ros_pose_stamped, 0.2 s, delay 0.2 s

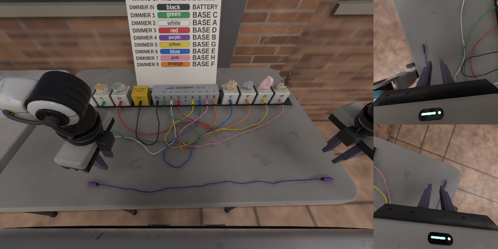R 338 -436 109, 7 -29 -95, -97 -22 0, 26. L 317 235 109, 6 21 -98, 99 -12 4, 26. Base. Head 0 53. Camera 144 0 506, 61 0 -79, 0 -100 0
right_pose: {position: {x: 0.3378, y: -0.4364, z: 0.1089}, orientation: {x: 0.773, y: -0.616, z: 0.119, w: 0.093}}
right_gripper: {position: 0.0259}
left_pose: {position: {x: 0.3168, y: 0.2348, z: 0.1094}, orientation: {x: -0.743, y: -0.660, z: -0.094, w: 0.059}}
left_gripper: {position: 0.0260}
base: {forward: 0.0000, left: 0.0000, turn_left: 0.000}
head: {pan: 0.001, tilt: 0.919}

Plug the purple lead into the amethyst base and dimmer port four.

right_pose: {position: {x: 0.3011, y: -0.4370, z: 0.0902}, orientation: {x: 0.719, y: -0.679, z: 0.106, w: 0.105}}
left_pose: {position: {x: 0.2803, y: 0.2782, z: 0.0916}, orientation: {x: -0.686, y: -0.719, z: -0.076, w: 0.080}}
base: {forward: 0.0002, left: 0.0000, turn_left: 0.000}
head: {pan: 0.004, tilt: 0.919}
